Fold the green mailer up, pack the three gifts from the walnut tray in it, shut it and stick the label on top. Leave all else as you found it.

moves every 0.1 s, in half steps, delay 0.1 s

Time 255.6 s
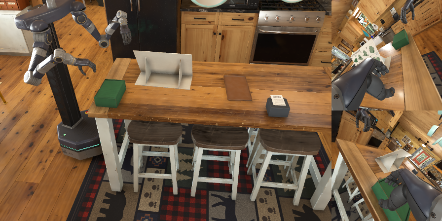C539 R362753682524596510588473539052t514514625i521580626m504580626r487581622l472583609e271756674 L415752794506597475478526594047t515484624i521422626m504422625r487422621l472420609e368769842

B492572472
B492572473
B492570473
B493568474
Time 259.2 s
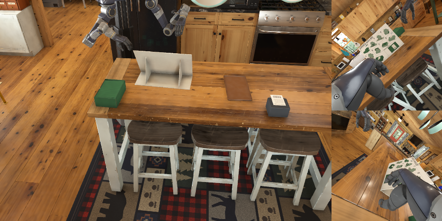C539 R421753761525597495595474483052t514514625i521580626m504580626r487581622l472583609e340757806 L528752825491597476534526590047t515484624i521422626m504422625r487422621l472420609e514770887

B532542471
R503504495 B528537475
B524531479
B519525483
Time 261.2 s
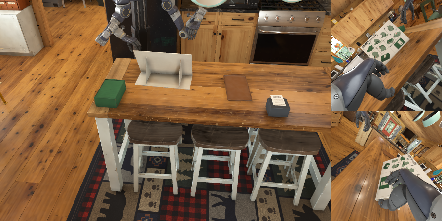C539 R438753758525597492592474471052t514514625i521580626m504580626r487581622l472583609e361757813 L552752807488597477546526585047t515484624i521422626m504422625r487422621l472420609e544770873

B499525482
B500529479
B500533476
B500536473
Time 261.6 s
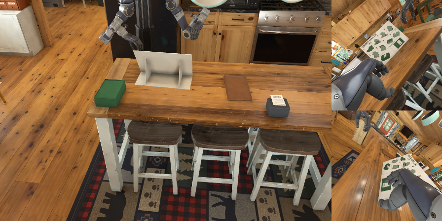C539 R441753764524597490590474465052t514514625i521580626m504580626r487581622l472583609e369757824 L558752806486597478551526582047t515484624i521422626m504422625r487422621l472420609e555770872

B500540471
B500545467
B501549464
B501552461
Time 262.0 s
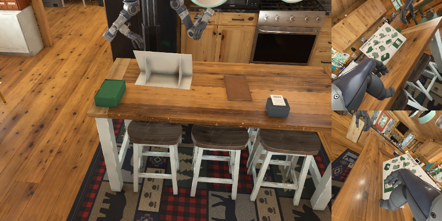C539 R447753772523597488586474457052t514514625i521580626m504580626r487581622l472583609e382756836 L567752803485597480558525577047t515484624i521422626m504422625r487422621l472420609e572769868

B500556458
B500558456
B501560455
B501563454
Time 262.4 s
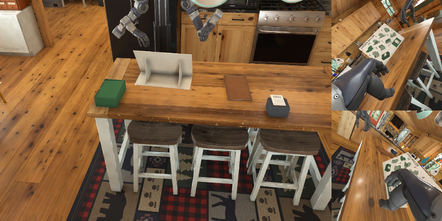C539 R456753782521597485580474446052t514514625i521580626m504580626r487581622l472583609e400756855 L579752798482597481568526569047t515484624i521422626m504422625r487422621l472420609e593769861

B501565452
B501567450
B501568449
B501569448
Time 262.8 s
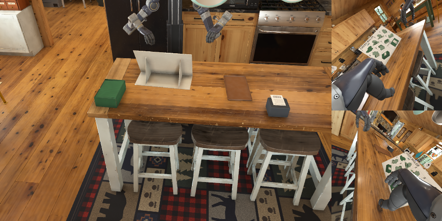C539 R469753792519597482571474435052t514514625i521580626m504580626r487581622l472583609e424756873 L593752789480597485577526558047t515484624i521422626m504422625r487422621l472420609e616769850

B501570448
B501571448
B502571448
B502571447
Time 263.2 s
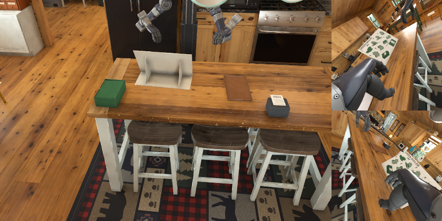C539 R483753801516597479560474424052t514514625i521580626m504580626r487581622l472583609e452756888 L605752779477597488585526545047t515484624i521422626m504422625r487422621l472420609e638769835

B501570448
B501569449
B501568449
B501567450
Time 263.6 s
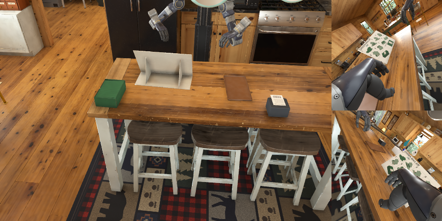C539 R497753806513597478549474417052t514514625i521580626m504580626r487581622l472583609e474756896 L615752767476597491591526533047t515484624i521422626m504422625r487422621l472420609e653769821

B501565452
B501563454
B501561455
B501558457
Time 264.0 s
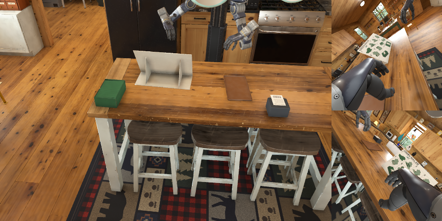C539 R514753810509597476535474410052t514514625i521580626m504580626r487581622l472583609e510756903 L624753752475597495595526518047t515484624i521422626m504422625r487422621l472420609e672769797

B501555459
B500552461
B500548464
B500544467
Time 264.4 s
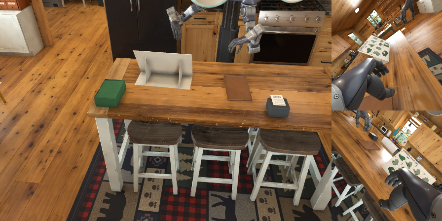C539 R527753812506597475523474406052t514514625i521580626m504580626r487581622l472583609e534756904 L629752741474597498596526506047t515484624i521422626m504422625r487422621l472420609e682769780

B502542468
B503539469
B502534474
B499528480
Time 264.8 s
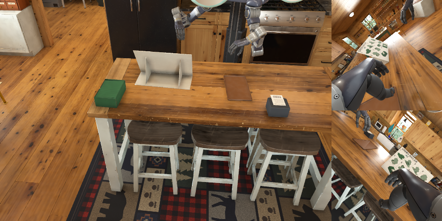C539 R533754812505596474515474405052t514514625i521580626m504580626r487581622l472583609e548757904 L629752733475597500597525497047t515484624i521422626m504422625r487422621l472420609e687770770

B498524484
B498519487
B499514489
B499509493
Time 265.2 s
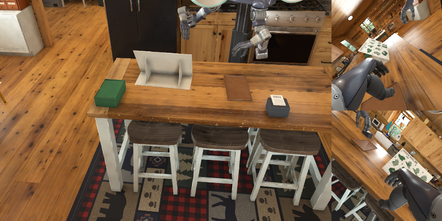C539 R542753811502597474510474404052t514514625i521580626m504580626r487581622l472583609e561757902 L633752727474597502596526492047t515484624i521422626m504422625r487422621l472420609e691770760

B500505497
hold
hold
hold
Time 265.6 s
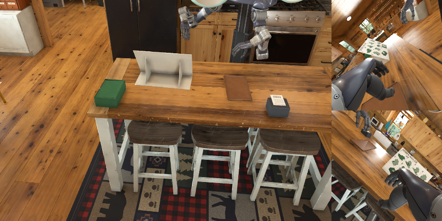C539 R543753811502597474509474404052t514514625i521580626m504580626r487581622l472583609e562757902 L633752725474597502596526491047t515484624i521422626m504422625r487422621l472420609e691770759

R501502496 L523506464497482503500t500496500i500505500m500504500r500504500l500506500e523502508
L545510431496464507500t500489500i500506500m500510500r500510500e532506518
L556510418494456510500i500506500m500510500r500506500l500506500e521510523
L554510419492456508500t500496500i500506500m500505500r500504500l500506500e511510524
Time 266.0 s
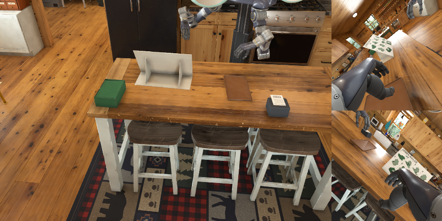C539 R543753811502597474509474404052t514514625i521580626m504580626r487581622l472583609e562757902 L639753716471596495595529507035t515478624i521427626m504429625r487428621l472425609e696771762

L551510422492454508500i500502500m500499500r500503500
L549508422492454508500t500493499i500505499m500502500
L549508422492452508500t500498500i500502500m500501500
L551510422492452508500t500493499i500506499m500502500
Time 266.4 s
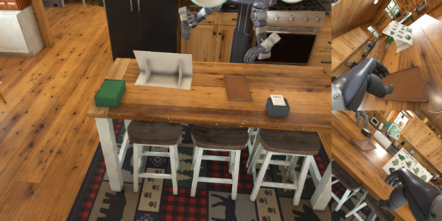C539 R543753811502597474509474404052t514514625i521580626m504580626r487581622l472583609e562757902 L649754701469593482587536533029t515475624i521431625m504431625r487432621l472430609e697772765

L553510421492452508500t500502500i501500500
L551510422492452508500
L549510422492452508500
L547510423492452508500i500499500
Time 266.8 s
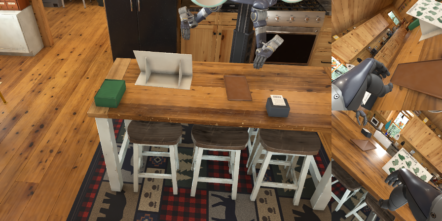C539 R543753811502597474509474404052t514514625i521580626m504580626r487581622l472583609e562757902 L662755682473589464564544562025t515473624i521433625m504433625r487432621l472430609e695774769

L548510420492452508500
L548508420492452508500
L548508420492452508500
L548510418492454508500
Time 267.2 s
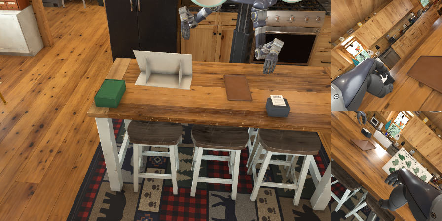C539 R543753811502597474509474404052t514514625i521580626m504580626r487581622l472583609e562757902 L673756666483586452536551578026t515474624i521433625m504433625r487432621l472430609e693774768

L548510418491456507500
L543508424491460507500
L526506451495474504500
hold
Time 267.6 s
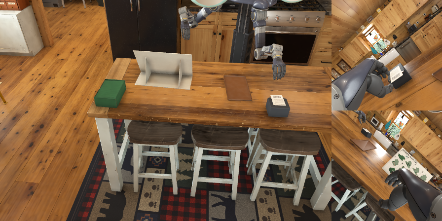C539 R543753811502597474509474404052t514514625i521580626m504580626r487581622l472583609e562757902 L684757650494582444508557582026t515474624i521433625m504433625r487432621l472430609e691772763

L498504494498498501500
hold
hold
hold
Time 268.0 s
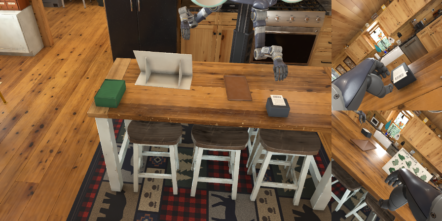C539 R543753811502597474509474404052t514514625i521580626m504580626r487581622l472583609e562757902 L684757649495582443506558582026t515474624i521433625m504433625r487432621l472430609e691772763

hold
L500506494
L504508493
L504506493
hold
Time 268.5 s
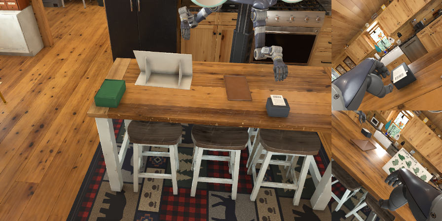C539 R543753811502597474509474404052t514514625i521580626m504580626r487581622l472583609e562757902 L684758649495582443506558582026t515474624i521433625m504433625r487432621l472430609e691772763

hold
hold
L495532489476502503500t500501500r500503500l500503500
L491556484454504505500t501490498i499505499m500503499
L494554487457502504500t500498500i500501500m500501500
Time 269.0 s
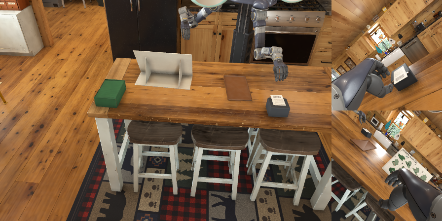C539 R543753811502597474509474404052t514514625i521580626m504580626r487581622l472583609e562757902 L684759648494577437507563577026t515474624i521433625m504433625r487433621l472431609e690773766

L499536488472500504500t501485496i500507498m500504499
L498530486480502503500t499503502i500500501m500501501
L496524485482502501500t500494499i500503500m500502500
L498526484482500503500t499507502i500498501m500500501
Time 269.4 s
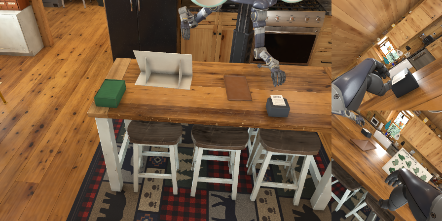C539 R543753811502597474509474404052t514514625i521580626m504580626r487581622l472583609e562757902 L683767645492558419506581558014t515466623i521437625m504436625r487435621l472433609e698776774

L497536480480500503500t500504501e573482501
L497546474476502503500e560476485
L491544467478502502500e532476474
L492536463482502503500e510480468
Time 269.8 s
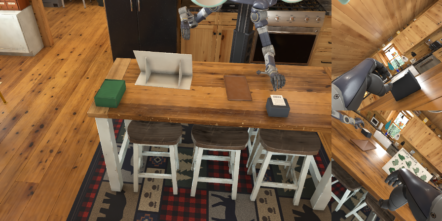C539 R543753811502597474509474404052t514514625i521580626m504580626r487581622l472583609e562757902 L683773641491544411505590544019t515470624i521436625m504436626r487435621l472433609e711769767

L493526460488500501500e498484471
L495518460e495488476
L497514459e495490481
L499512459e493490481
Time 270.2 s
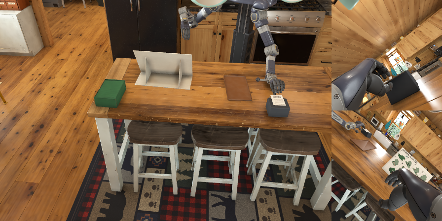C539 R543753811502597474509474404052t514514625i521580626m504580626r487581622l472583609e562757902 L681776633491537408504593537019t515470624i521436625m504436626r487435621l472433609e709764757

L497512468
L499510482
L499510490
hold
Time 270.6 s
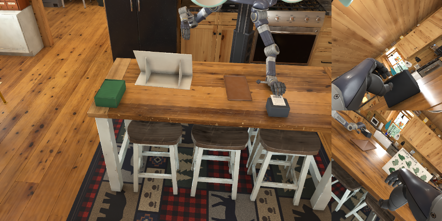C539 R543753811502597474509474404052t514514625i521580626m504580626r487581622l472583609e562757902 L681776629491537408504593537019t515470624i521436625m504436626r487435621l472433609e707761753

Lt500499500m500501500
Lt500495500i500504500m500505500r500504500l500505500
Lm500505500
Lt500495500i500504500m500506500r500504500l500505500
Lt500495500i500504500m500506500r500504500l500504500
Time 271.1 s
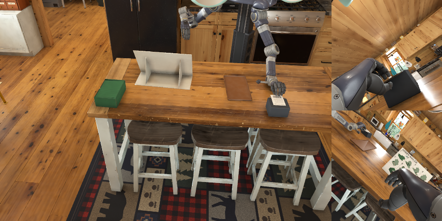C539 R543753811502597474509474404052t514514625i521580626m504580626r487581622l472583609e562757902 L681776629491537408504593537011t515466624i521439625m504440626r487439621l472437609e707761753

Lt500496500i500504500m500506500r500504500l500504500
Lt500495500i500504500m500506500r500504500l500504500
L500510494t500495500i500505500m500501499r500504500l500504500
Lt500495500i500505500m500500499r500504500l500505500
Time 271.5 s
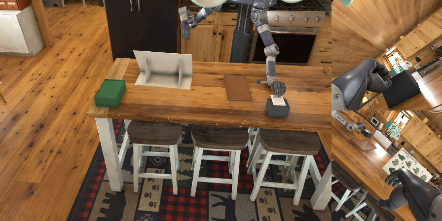C539 R543753811502597474509474404052t514514625i521580626m504580626r487581622l472583609e562757902 L681776629491537408504593537001t515461625i521444625m504445627r487443621l472442609e707761753

L500508492t500500499i500505500r500504500
L499500490t501489496i499505498m500506498r500506500l500505500
L499490490t503472487i499513493m500510496l500504500
L499482490t506458476i498520489m501513494r501507498
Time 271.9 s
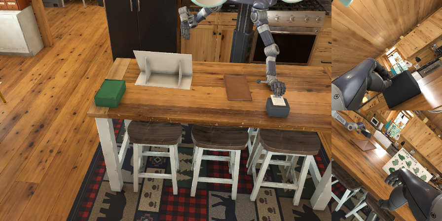C539 R543753811502597474509474404052t514514625i521580626m504580626r487581622l472583609e562757902 L681775629491537408504593537000t515461624i521447626m504446625r487448621l472447609e708761753

L501474487502502501500t507458473i498522488m501513493r502508497
L498466486506502500500t506461475
L499458482508500500500i497524487m500515492r501503499
L498454480510500499500t505463476m502514492r500502499
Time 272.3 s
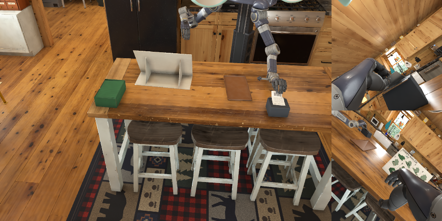C539 R543753811502597474509474404052t514514625i521580626m504580626r487581622l472583609e562757902 L681768627490539408504592539000t516455623i522446625m503447625r488455620l472450609e709761754

L499448475512500499500
L498442471512498499500
L498446471510498499500
L499454475508500500500
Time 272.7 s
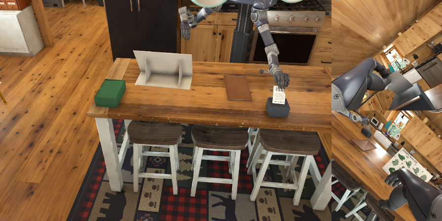C539 R543753811502597474509474404052t514514625i521580626m504580626r487581622l472583609e562757902 L680753623492547412504588547000t516455623i522446625m508446626r488457619l472450609e703762752

L497472482506504500500t505464477m497515491
L493494491506506500500
L488500501504506501500
L484502509502506501500
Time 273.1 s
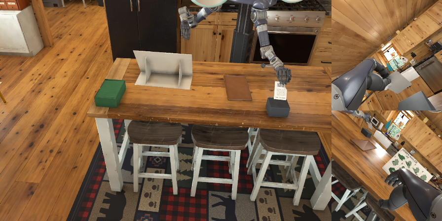C539 R543753811502597474509474404052t514514625i521580626m504580626r487581622l472583609e562757902 L679747622490552415505585552000t516455623i521446625m507447625r488457619l472450609e694763751

L478500519502508501500
L475500528502510501500
L471498537502510501500
L467500545502510501500
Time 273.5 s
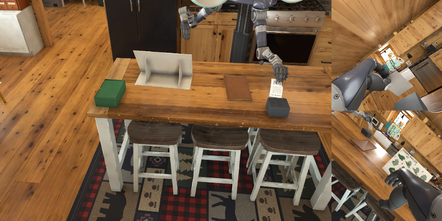C539 R543753811502597474509474404052t514514625i521580626m504580626r487581622l472583609e562757902 L674745629484554417508584553000t516455623i521446625m507446626r488457619l472450609e690768755

L463502554502512499500
L459500561502514499500
L453500571502514499500
L449502578500516500500
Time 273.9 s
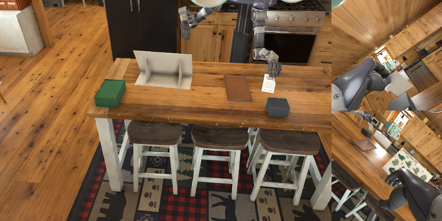C539 R543753811502597474509474404052t514514625i521580626m504580626r487581622l472583609e562757902 L665744643477555420513584553000t516455623i521446625m507446626r488457619l472450609e686774765

L445502586501518502500m499516490
L441502595501518502500
L438502605500518500500
L434502612498520501500t506465478m502514492
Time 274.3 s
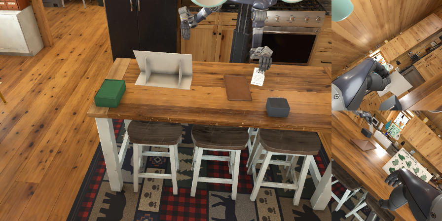C539 R543753811502597474509474404052t514514625i521580626m504580626r487581622l472583609e562757902 L654743660469555422518584552000t516455623i521446625m503447625r488457619l472450609e685778776

L427504620498522501500m503511494
L423504627498524501500
L420504637496526501500t501467480i497526486m499513493
L416504646496526501500i497528485
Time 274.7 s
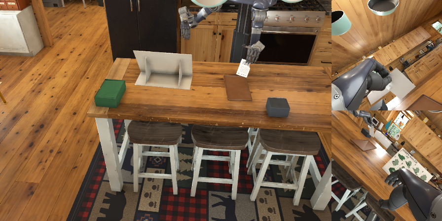C539 R543753811502597474509474404052t514514625i521580626m504580626r487581622l472583609e562757902 L639743688458554427525584547000t520453622i522444626m507450624r488457619l472450609e684781796

L414504653497528503500
L411504660497530503500t499468480i497529484m499509495
L434504620497522503500i497530483m500501499
L471504552
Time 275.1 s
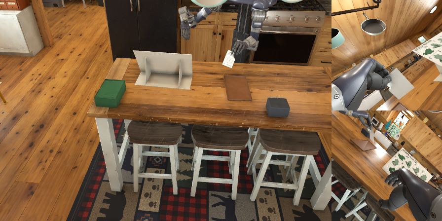C539 R543753811502597474509474404052t514514625i521580626m504580626r487581622l472583609e561757902 L618743725443551436534586538000t518451622i522444626m504457620r488457619l472450609e692776824

L491506507t501469481i497532483m501500501l500501500
Lm500504499
L501506496500502500500t500477487i497528486m500503499r500499501
L501506498t500482491i497525487m500502499 B500499501
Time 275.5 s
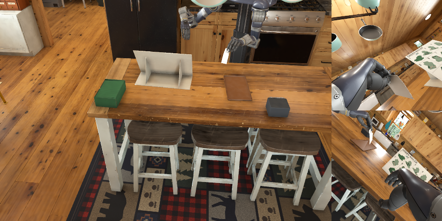C539 R543753810502597474509474404052t514514625i521580626m504580626r487581622l472583609e561757902 L615743729441550437534587537000t516450622i522444626m504454623r488457619l472451609e692776825

B501495503
Lm500501500 B503489506
B504483509
B505478512
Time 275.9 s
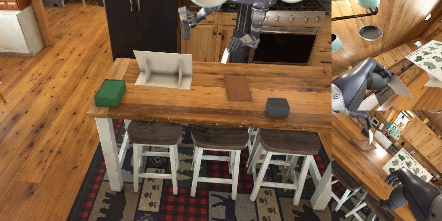C539 R541753811502597474510474404052t514514625i521580626m504580626r487581622l472583609e557757902 L615743730441550436533587537000t516451622i522445626m504455623r488456620l472451609e689776827

B506473515
B508468518
B509464521
B510459523
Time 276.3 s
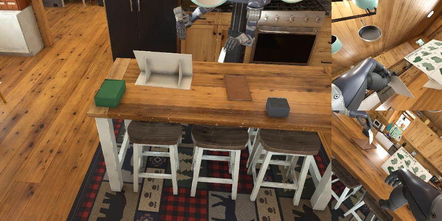C539 R532753811504597474515474405052t514514625i521580626m504580626r487581622l472583609e542757903 L609743734445550433532587538000t516451622i522445626m504455623r488456620l472451609e678776836

B510455525
B512451528
Lt500480490i497525487m500499500 B513448530
B514445530
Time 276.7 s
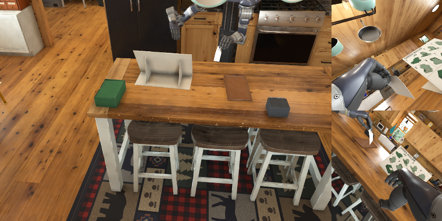C539 R519753811505597475522474406052t514514625i521580626m504580626r487581622l472583609e525757904 L601743740449550430529587541000t516451622i522445626m504455623r488456620l472451609e665776845

B515443532
Lt501480490i497527486 B516440535
B516437536
Lt501478489i497528485m500501500 B516435536
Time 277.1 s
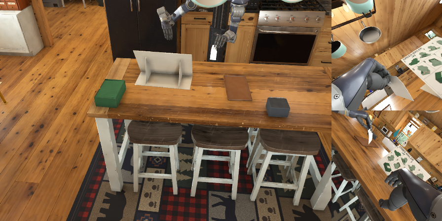C539 R499753809508597476532474409052t514514625i521580626m504580626r487581622l472583609e489756901 L590744748458550424524587544000t516451622i522445626m504454623r488456620l472451609e635777859

L495498495t501478488r500501500 B516434536
L498498492t501477487i496528484 B517435538
Lt502476487i496529484 B517435538
Lt502475486i496530483r500501499 B516435537
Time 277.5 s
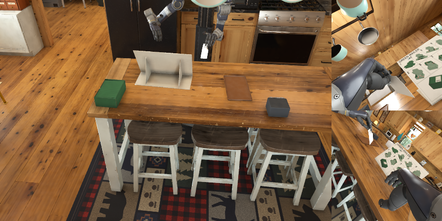C539 R478753805511597477542474413052t514514625i521580626m504580626r487581622l472583609e458756895 L574743754466550420519587546000t516451622i522445626m504454623r488457620l472451609e608777870

L493498496 B516436536
L493498496t502474485m500502499 B516437536
Lt502473485i496531482 B516439535
Lt502473484i496532481 B515441534
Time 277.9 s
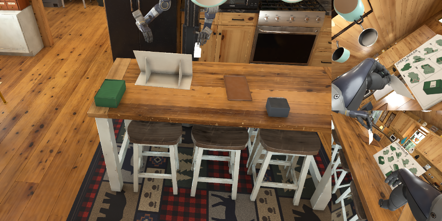C539 R458753799514597478551474418052t514514625i521580626m504580626r487581622l472583609e429756886 L559743759476550417514587548000t516451622i522445626m504454623r488457619l472451609e580777877

Lt503472484 B514443532
Lt503471483i496533480 B513446531
Lt503471482m501502499 B512450529
Lt503470482i496534479m501503499 B512453526
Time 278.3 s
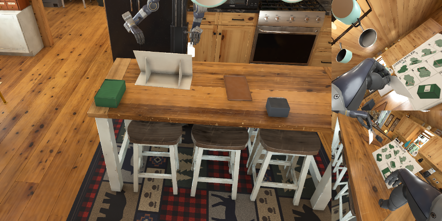C539 R441753792516597479559474424052t514514625i521580626m504580626r487581622l472583609e405756876 L546743761484550415510587549000t515450622i522445626m504454623r488457619l472451609e557777882

B511457524
B509461522
B508466519
B507471516
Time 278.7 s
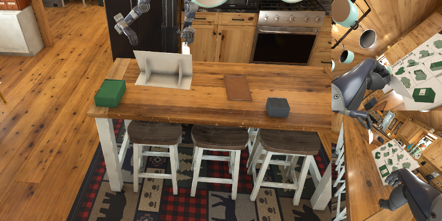C539 R430753785517597481564474428052t514514625i521580626m504580626r487581622l472583609e388756868 L536743762490550414506587550000t516450622i522445626m504454623r488457619l472451609e539777883

B506476514
B504481511
B503486508
B502492505
